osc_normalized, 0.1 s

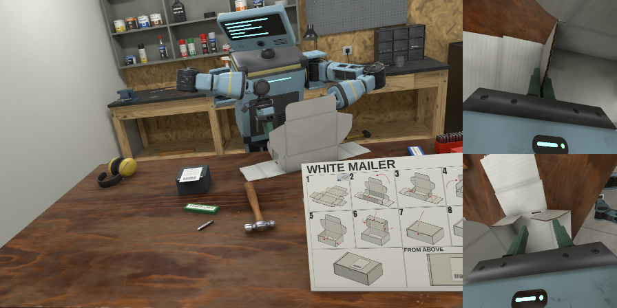R 414 -121 118, 23 1 -97, -97 -5 -23, 50. L 499 118 21, 37 0 -93, 2 -100 0, 3. Base. Camera 1824 -467 633, -92 11 -37, 18 97 -15

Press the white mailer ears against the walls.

[0.021, -0.014, -0.025, 0.000, 0.000, 0.000, 0.09, 0.000, 0.000, 0.000, 0.000, 0.000, 0.000, 1.00, 0.000, 0.000, 0.000]
